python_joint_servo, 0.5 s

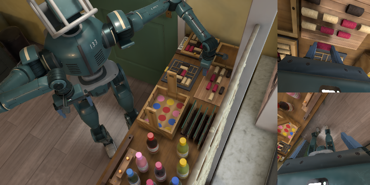R joints 116 39 -86 119 -63 97 -97, 334 -115 352, 0 0 -100, 0 -100 0, 110. L joints 94 106 -116 97 86 -69 29, 255 589 67, -2 0 -100, 60 -80 -1, 44. Torso joints 488. Base. Camera 968 6 1221, -55 13 -82, 42 90 -13
right.servo_j([2.018, 0.675, -1.506, 2.081, -1.095, 1.692, -1.694])
right.gripper.move(0.110)
left.servo_j([1.644, 1.841, -2.033, 1.692, 1.495, -1.199, 0.510])
left.gripper.move(0.044)
torso.move(0.488)
base.move(0.000, 0.000, 0.000)

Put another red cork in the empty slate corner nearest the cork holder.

right.servo_j([2.015, 0.674, -1.508, 2.082, -1.098, 1.690, -1.694])
left.servo_j([1.650, 2.072, -2.027, 1.878, 1.472, -1.204, 0.443])
left.gripper.move(0.038)
torso.move(0.489)
